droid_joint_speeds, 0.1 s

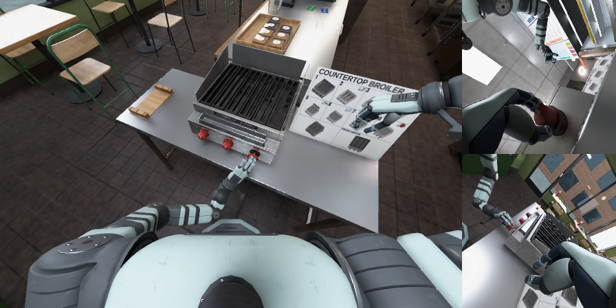R joints 156 78 55 100 84 -37 -116, 399 -371 1047, 1 0 -100, 57 82 1, 6, tips 13 26 105, 13 53 106, 5 37 62, -8 34 55. L joints 25 14 84 77 -71 -30 -159, 416 -83 815, 86 -51 2, 18 27 -95, 27, tips 12 -19 104, 20 -60 106, 5 -58 104, -8 -36 47. Torso joints 670. Base. Head 0 60. Camera 120 -2 1386, 49 0 -87, 0 -100 0

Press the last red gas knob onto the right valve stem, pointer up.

[-0.01, -0.01, 0.00, 0.00, -0.01, 0.00, 0.00, 0.92, 0.000, 0.000, 0.000, 0.000, 0.000, 0.000, 0.000, 0.000, 0.000, 0.000, 0.000, 0.000, 0.03, -0.05, 0.06, -0.11, 0.07, -0.02, 0.08, 0.84, 0.000, 0.000, 0.000, 0.000, 0.000, 0.000, 0.000, 0.000, 0.000, 0.000, 0.000, 0.000, 0.000, 0.000, 0.000, 0.00, 0.00, 0.00]
